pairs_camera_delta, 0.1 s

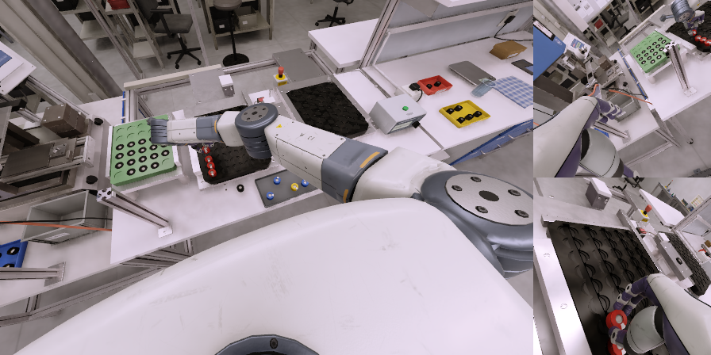R -259 -125 747, 0 47 88, 56 -73 39, 22, tips 15 27 124, 24 64 126, 6 65 125, -10 43 55, -22 42 50. L -500 269 173, 0 47 88, 39 81 -43, 96, tips 15 12 123, 21 -106 124, 4 -106 125, -13 -107 122, -28 -104 102. Base. Head -23 62. Camera 1537, 0 -47 -88

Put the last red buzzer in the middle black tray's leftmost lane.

R: position x=+0 y=+0 z=+0 grip=-15 thumb thumb_x=+2 thumb_y=+19 thumb_z=-6 index index_x=-2 index_y=-10 index_z=-3 middle middle_x=+0 middle_y=-8 middle_z=-3 ring ring_x=+0 ring_y=-1 ring_z=+0 little little_x=+0 little_y=+0 little_z=+0 | base forward=+0 left=+0 turn_left=+0.0 | head pan=+0.2 tilt=-0.1
